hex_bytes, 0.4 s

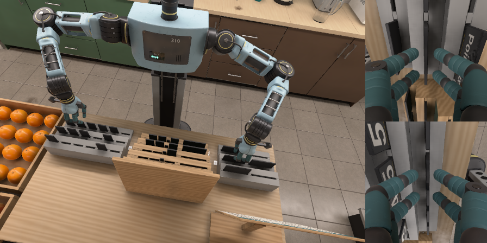R -422 831 570, 1 100 -1, 14 0 99, 19, tips 19 -18 131, 19 18 131, -19 18 131, -19 -18 131. L 330 808 400, 0 100 0, -15 0 -99, 19, tips 19 18 131, 19 -18 131, -19 -18 131, -19 18 131. Base. Camera 1754, 7 82 57, 100 -9 0

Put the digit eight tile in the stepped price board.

81380890E8027F67E2D33800800800800800800800800800800800800800800800800800800D38800800800800800800800800800800800800800800800
